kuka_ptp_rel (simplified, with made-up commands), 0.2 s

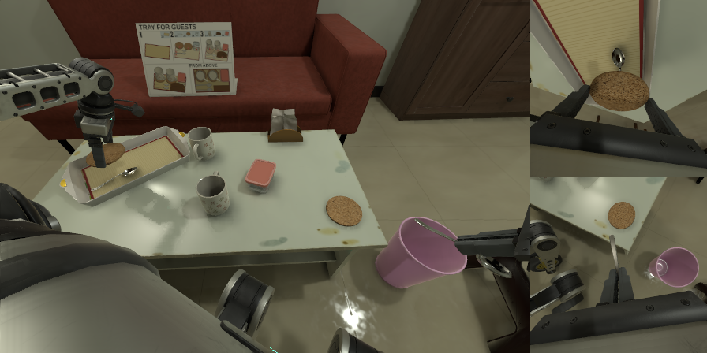R joints 49 64 -47 123 88 -78 -19, 391 -190 176, 15 43 -89, 94 -34 0, 4. L joints -29 88 18 80 73 -92 -53, 283 646 119, -27 26 -93, -70 -72 0, 98. Torso joints 31. Base. Head 28 48. Camera 109 37 500, 59 32 -74, 47 -88 0

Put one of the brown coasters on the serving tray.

R: PTP_REL {A1 0.15, A2 -0.02, A3 0.06, A4 0.01, A5 0.12, A6 -0.15, A7 0.06}
R: GRIP(0.0)
L: PTP_REL {A1 -0.59, A2 -4.58, A3 3.05, A4 -6.70, A5 -7.03, A6 8.20, A7 -23.31}
L: GRIP(94.1)
SET_torso({t1 -1.1})
